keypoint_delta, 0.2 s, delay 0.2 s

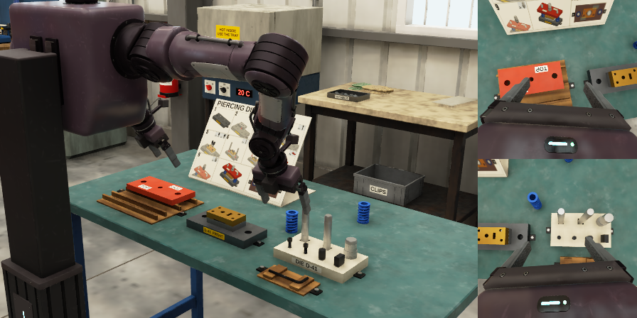R 118 568 1387, 26 89 37, 81 0 -58, 110. L -219 555 1720, 41 86 29, 58 0 -82, 110. Base. Camera 724, 0 31 95, 100 0 0

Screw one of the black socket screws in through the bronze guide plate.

R522511522490520428446514512 L500500500 B500500500
